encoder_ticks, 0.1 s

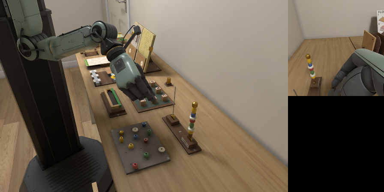R joints -28 -8 119 -24 -66 80, 547 184 150, 38 46 -80, 77 -63 1, 0, tips 20 43 148, 22 70 150, 8 54 77, -14 51 68. Torso joints 728. Camera 979 -216 528, -64 55 -54, 65 76 0
1731,1952,3406,1773,1294,2963,0,20,43,148,22,70,150,8,54,77,-14,51,68,728

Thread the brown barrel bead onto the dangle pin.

1662,1990,3430,1741,1211,2993,0,22,54,145,23,59,146,8,54,77,-14,51,68,728
